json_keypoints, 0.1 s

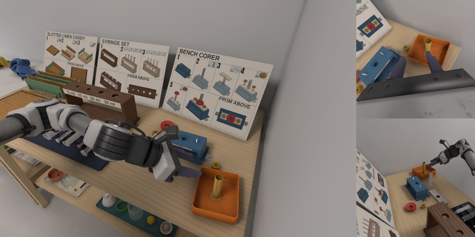R 596 -411 121, 49 -61 -62, -78 -63 0, 53. Base. Camera 272 -501 529, 74 29 -60, 36 -93 -1
{"arm": {"points": [537.5, -337.5, 194.8, 625.0, -388.3, 120.7, 567.9, -434.1, 120.8]}, "base": [0.0, 0.0, 0.000]}

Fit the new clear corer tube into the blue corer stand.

{"arm": {"points": [545.4, -295.6, 207.3, 635.2, -340.9, 132.3, 580.6, -389.8, 132.2]}}
